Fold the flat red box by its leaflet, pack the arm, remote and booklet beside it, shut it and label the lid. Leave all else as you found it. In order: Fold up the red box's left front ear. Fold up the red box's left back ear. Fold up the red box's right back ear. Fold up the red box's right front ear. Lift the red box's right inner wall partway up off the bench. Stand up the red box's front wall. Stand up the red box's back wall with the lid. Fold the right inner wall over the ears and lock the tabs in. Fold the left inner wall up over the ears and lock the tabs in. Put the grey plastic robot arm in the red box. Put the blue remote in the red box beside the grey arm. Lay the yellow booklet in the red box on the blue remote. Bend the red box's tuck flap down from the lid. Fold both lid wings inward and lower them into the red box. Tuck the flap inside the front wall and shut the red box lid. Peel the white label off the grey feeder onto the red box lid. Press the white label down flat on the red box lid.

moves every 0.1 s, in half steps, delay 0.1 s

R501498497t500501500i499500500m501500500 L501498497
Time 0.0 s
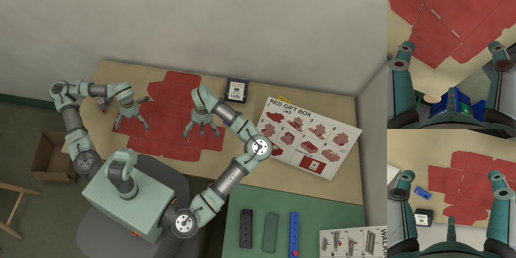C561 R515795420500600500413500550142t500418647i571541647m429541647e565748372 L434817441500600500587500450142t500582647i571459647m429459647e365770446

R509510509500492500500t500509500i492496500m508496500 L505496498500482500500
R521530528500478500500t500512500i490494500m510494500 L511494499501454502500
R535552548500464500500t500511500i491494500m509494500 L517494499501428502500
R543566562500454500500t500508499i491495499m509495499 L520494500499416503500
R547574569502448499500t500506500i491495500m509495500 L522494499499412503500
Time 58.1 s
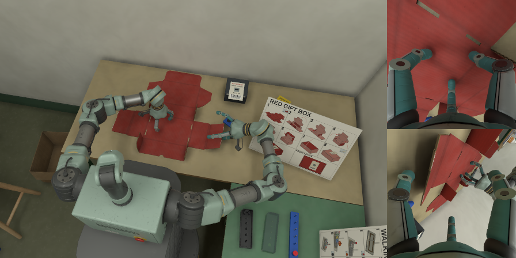C561 R537830437419551529452414517142t500418647i571541646m429541646e584788350 L463847458500600500425500566081t500546646i545476646m458476646e399781429

R441500511
R437498511
R435498512
R440486512498500496500
R446464511498500495500
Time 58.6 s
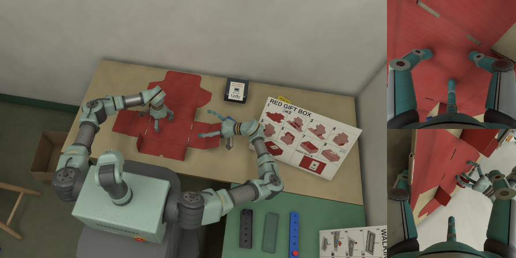C561 R525831439418550529453413516142t500418647i571541646m429541646e582791352 L463847458500600500425500566081t500546646i545476646m458476646e399781429

R454438510497500493500
R456424509
R451420509t500503501
R441424511
R432432511t500505502
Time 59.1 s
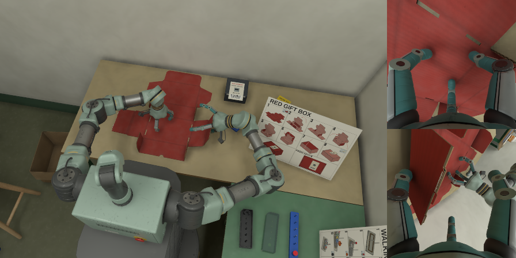C561 R515818441420553528450415518142t500415645i571541646m429541646e582787356 L463847458500600500425500566081t500546646i545477646m458476646e399781429

R423444513t500505502
R421458514t500505502
R425470514
R436480514
R443488511
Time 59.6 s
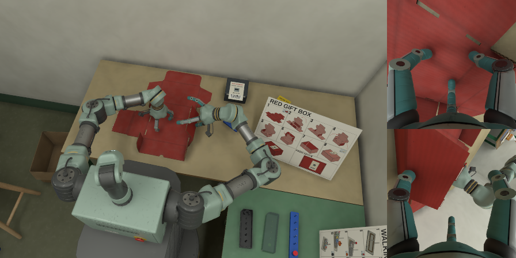C561 R499808444420553528450415518142t500419647i571541646m429541646e578784366 L463847458500600500425500566081t500546646i545476646m458476646e399781429

R456494509
R469498505
R498500501
R528500494t500501500
R557502489
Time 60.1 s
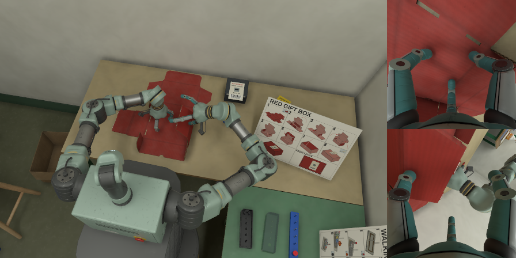C561 R494807445420553528450415518142t500420647i571541646m429541646e576784369 L463847458501600500425500566081t500546646i545476646m458476646e399781429

R573504486t500499500
R581508485498500496500
R585512483497500488500t500499500
R581512485495500485500t500499500
R569512488495500485500
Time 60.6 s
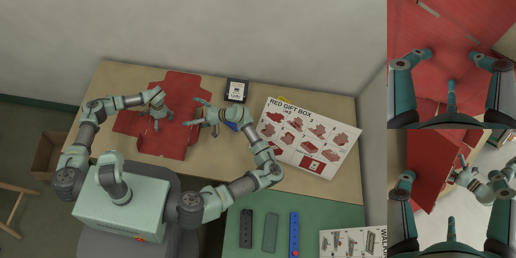C561 R510809442422556527447417518142t500419647i571541646m429541646e581782361 L463847458500600500425500566081t500546646i545477646m458476646e399781429

R549510491495500489500
hold
R508502498498500496500
hold
hold
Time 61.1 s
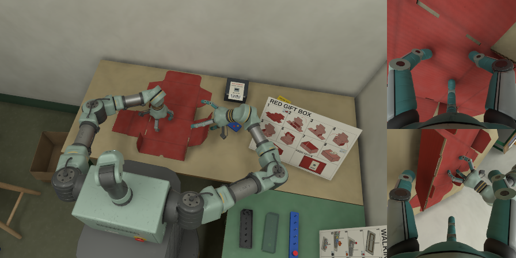C561 R519811440426561526442421520142t500418647i571541646m429541646e583779358 L463847458500600500425500566081t500546646i545476646m458476646e399781429

hold
R501474493503480483500t500508499i492496500m508495500
R502448486507458468500t500512499i489494500m511494500
R502428479512440453500t500511499i490494500m510494500
R496430473512434449500t500509500i490494500m510494500
R481448458512436449500t500507500i490494500m510494500
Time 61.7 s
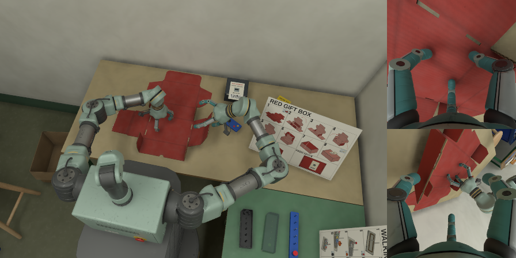C561 R519805438431571515429430506125t500429646i561535647m439535647e582771363 L463847458500600500425500566081t500546646i545477646m458476646e399781429

R463470442509438452500t500505500i490494500m510494500
R446492430508444455500t500505500i490494500m510494500
R439502424509446456500t500507500i490494500m510494500
R437508423510448458500t500508500i490494500m510494500
R437512425508448459500t500509500i490494500m510494500
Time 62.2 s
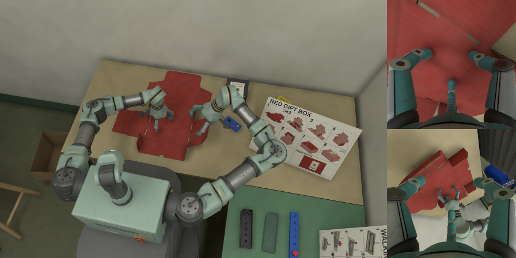C561 R512800424460592496416462462092t500440647i545526647m455526647e577756373 L463847458500600500425500566081t500546646i545476646m458476646e399781429

R441522433507450462500t500509500i490494500m510494500
R447534443508454464500t500509500i490494500m510494500
R460550461506462471500t500509500i489494500m511494500
R474562477505472478500t500512500i490494500m510494500
R485568491501480484500t500512500i495497500m505497500
